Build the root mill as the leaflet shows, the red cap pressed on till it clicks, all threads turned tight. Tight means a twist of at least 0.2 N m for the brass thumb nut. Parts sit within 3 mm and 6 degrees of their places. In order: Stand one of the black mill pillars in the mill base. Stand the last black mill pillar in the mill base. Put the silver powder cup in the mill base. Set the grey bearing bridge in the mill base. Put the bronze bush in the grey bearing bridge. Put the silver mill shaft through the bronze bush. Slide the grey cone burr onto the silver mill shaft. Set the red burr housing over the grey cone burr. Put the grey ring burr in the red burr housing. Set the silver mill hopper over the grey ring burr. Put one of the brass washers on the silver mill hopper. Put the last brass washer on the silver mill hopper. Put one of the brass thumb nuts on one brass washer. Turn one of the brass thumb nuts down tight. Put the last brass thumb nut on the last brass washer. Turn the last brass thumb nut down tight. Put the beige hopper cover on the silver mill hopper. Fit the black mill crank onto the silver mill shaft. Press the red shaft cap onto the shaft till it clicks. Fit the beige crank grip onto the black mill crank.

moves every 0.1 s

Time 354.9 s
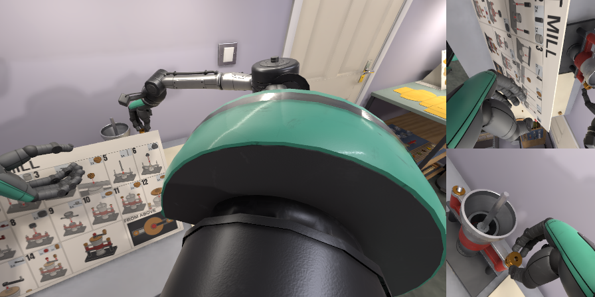C538 R433602402496600501420496559021t515527624i524562626m506561625r490541564l479539557e530539353 L425570326553517583505402517030t515476624i521431626m504431625r488430622l472428609e419549208 E427538

Rr500500497l501501497
Rt501509498r500500497
Rr500500497l500500498
Rr500500497l500500498
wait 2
Rr500501498l500501499
hold
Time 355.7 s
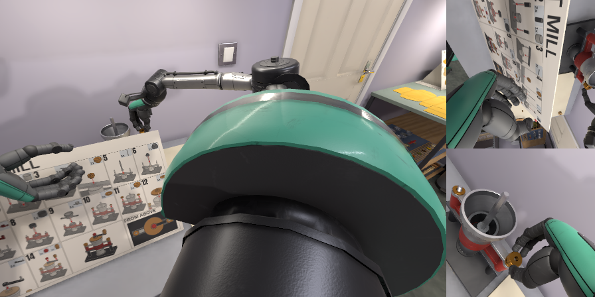C538 R433602402496600501420496559021t515526624i524562626m506561625r490541558l479540553e531539353 L425570326553517583505402517030t515476624i521431626m504431625r488430622l472428609e419549208 E427538

hold
Rr499501499l500501499
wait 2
Rt501505499i500498499m499498499r500499501l500499501
Rt500496500i502504500m498504500r501499502l500499502
Rt499495500i503504500r501499503l501499503
Rt496497500i504502500m501505500r500500503
Rt493499500i505498500m505504500l501500502
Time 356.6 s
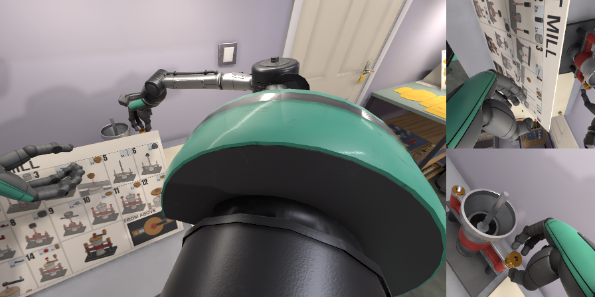C538 R433601402496600501420496559029t513522625i528566626m506566625r490541561l479540555e531539353 L425570326553517583505402517030t515476624i521431626m504431625r488430622l472428609e419549208 E427538

Rt492501500i506496500m507503500r500500502
Rt495503500i504495500m506501500l500500501
Rt500507500i500494500m503497500l500500501
Rt504512499i496492499m500493499r500500501
Rt506514498i494492498m498491498l500500501
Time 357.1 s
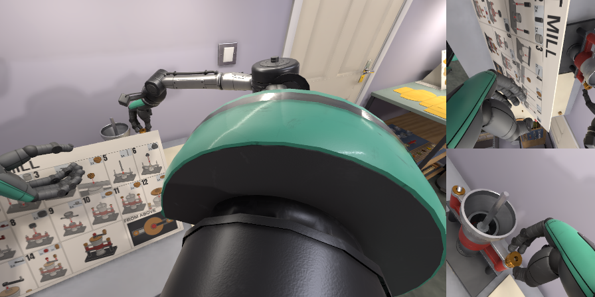C538 R433602402496600501420496559018t508528625i531558626m512564625r490541563l479540557e531539353 L425570326553517583505402517030t515476624i521431626m504431625r488430622l472428609e419549208 E427538

Rt508511498m498492498
Ri495495498r500500501
Rt508510498i495495498m498493498
Rt509511497i495496498m496493498
Rt509511497i494496498m495492498
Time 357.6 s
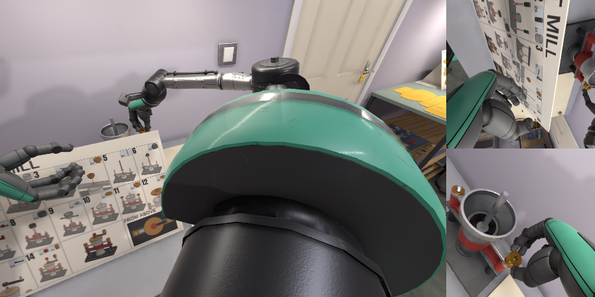C538 R433602402496600501419496559020t512527625i527561626m509562625r490541564l478540557e531539353 L425570325553517583505402517030t515476624i521431626m504431625r488430622l472428609e419549208 E427538

Rt509512497i494495498m495492498
Rt508513497i494494498m496491498
Ri495494498
Rt505514496i496493498m498492498
Rt502500499i498501499m497500500
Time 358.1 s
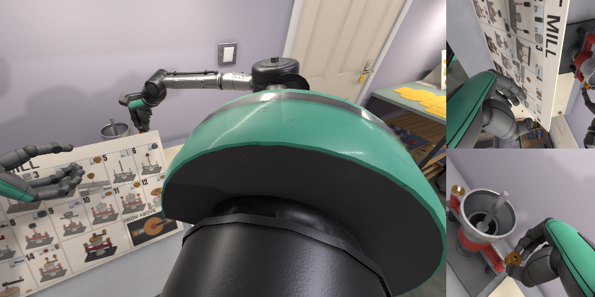C538 R433602402496600501419496559019t521527625i518564626m503557625r490541564l478540557e530539353 L425570325553517583505402517030t515476624i521431626m504431625r488430622l472428609e419549208 E427538

Rt502497500i500504500m496503501
Rt501496500i501504500m497504500
Rt497496500i504502500m500505500
Rt491498500i509499500m506507500
Rt487500500i512495500m510507500
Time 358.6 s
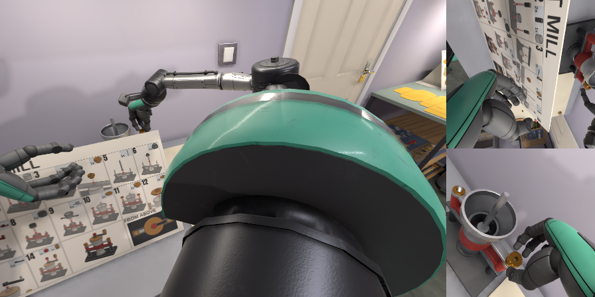C538 R433602402496600501419496559029t515522625i526567626m504565625r490541564l478540557e531539353 L425570326553517583505402517030t515476624i521431626m504431625r488430622l472428609e419549208 E427538

Rt488502500i510494500m511505500
Rt494505500i504494500m507500500
Rt501510499i498493499m502495499
Rt505514498i494491498m499492498l500500501
Rt508512498m498492498
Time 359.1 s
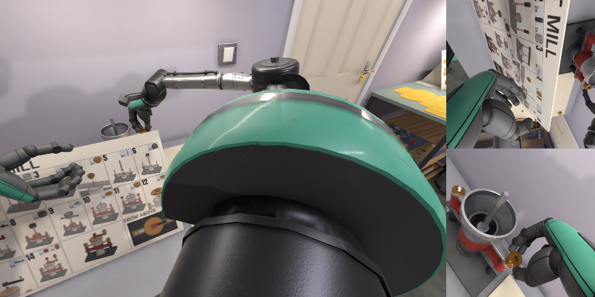C538 R433602402496600501420496559018t508528625i530558626m512564625r490541564l478540558e531539353 L425570326553517583505402517030t515476624i521431626m504431625r488430622l472428609e419549208 E427538

Rm498493498
Rt507511498i496495499m498493498
Rt508511497i495496498m497493498
Rt508512497i494496498m496492498
Rt509512497i494496498m495492498
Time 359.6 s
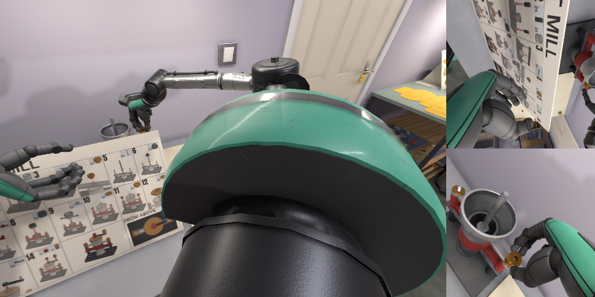C538 R433602402496600501419496559020t513527625i526561626m509561625r490541564l478540558e531539353 L425570325553517583505402517030t515476624i521431626m504431625r488430622l472428609e419549208 E427538

Rt508513497i494495498m495492498
Rt507514496i494495498m496492498
Rt506514496m498492498
Rt503500499i497500499m498499500
Rt502498500i499503500m497502501
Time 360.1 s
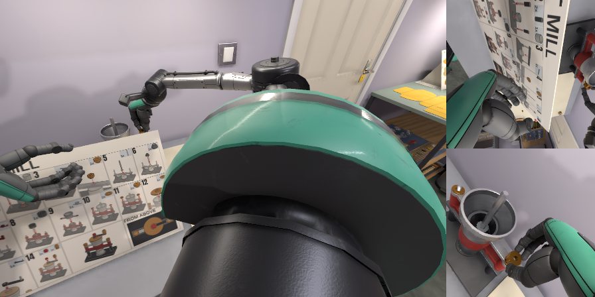C538 R433602402496600501419496559020t521526625i518565626m502557625r490541564l478540558e531539353 L425570325553517583505402517030t515476624i521431626m504431625r488430622l472428609e419549208 E427538

Rt502496500i500504500m496504501
Rt500497500i503503500m498505500
Rt494497500i507500500m503506500
Rt488499500i511497500m509507500
Rt486501500i511494500m511506500
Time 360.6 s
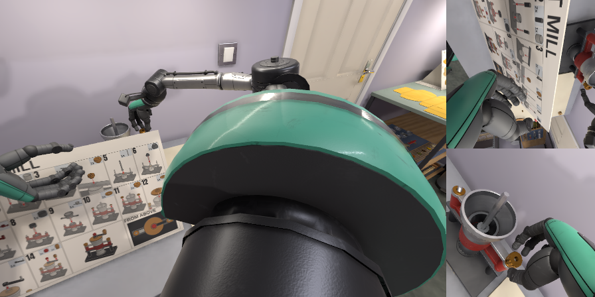C538 R433601402496600501419496559029t513522625i528566626m506566625r490541564l478540558e531539353 L425570326553517583505402517030t515476624i521431626m504431625r488430622l472428609e419549208 E427538

Rt491504500i507494500m509503500
Rt498509499i500493499m504497499
Rt504513498i495492498m500492498
Rt505514497i494491498m498491498
Rt508511498i496494499m498492498
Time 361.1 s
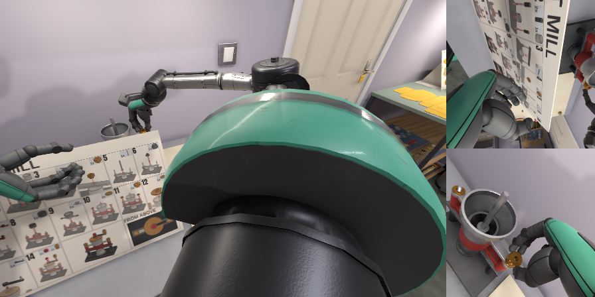C538 R433602402496600501419496559018t508529624i530559626m512564625r490541564l478540558e531539353 L425570326553517583505402517030t515476624i521431626m504431625r488430622l472428609e419549208 E427538

Ri496495499
Rt509510498i495496498m497493498
Rt508511497i494496498m496493498
Rt508512497i494495498m495492498
Rt508513497i494495498m496492498
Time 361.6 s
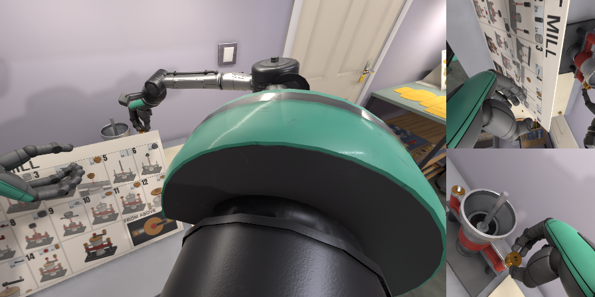C538 R433601402496600501419496559020t515527625i524562626m507561625r490541564l478540558e531539353 L425570325553517583505402517030t515476624i521431626m504431625r488430622l472428609e419549208 E427538

Rt507513497i495494498m496492498
Rt506514496i495494498m497492498
Rm498492498
Rt502499500i498502500m497501501
Rt501496500i500505500m497504501
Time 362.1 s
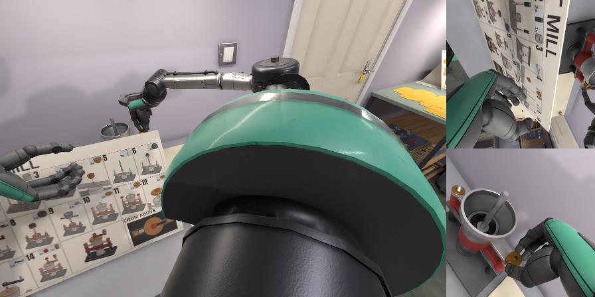C538 R433601402496600501419496559020t522526625i518565626m501557625r490541564l478540558e531539353 L425570326553517583505402517030t515476624i521431626m504431625r488430622l472428609e419549208 E427538

Rt500496500i502504500
Rt496497500i505502500m501506500
R500500500t490498500i510498500m506507500
Rt486500500i512494500m511507500
Rt489503500i509493500m510504500
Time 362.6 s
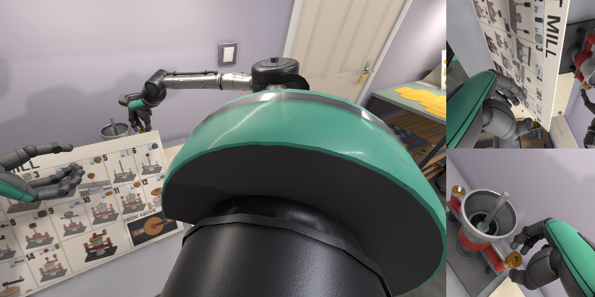C538 R433602402496600501419496559028t510522625i531564626m508567625r490541564l478540558e530539353 L425570326553517583505402517030t515476624i521431626m504431625r488430622l472428609e419549208 E427538

Rt496506499i502493499m506499499
Rt502511498i497492498m501494498
Rt505514498i494492498m499491498
Rt508512499m498492499
Ri496495499
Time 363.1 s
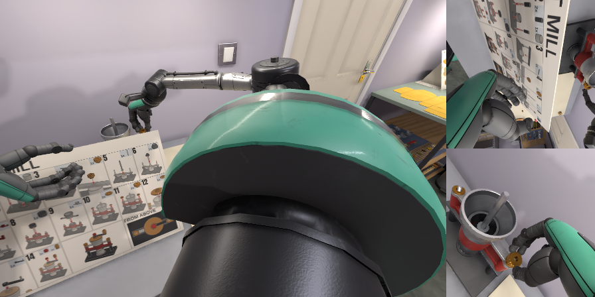C538 R433602402496600501419496559018t509528625i529559626m512563625r490541564l478540558e530539353 L425570326553517583505402517030t515476624i521431626m504431625r488430622l472428609e419549208 E427538

Rt508511498i496495499m498493498
Rt508511497i495496498m497493497
Rt509512497i494496498m496492498
Ri494496498m495492498
Rt508513496i494495498m495492498
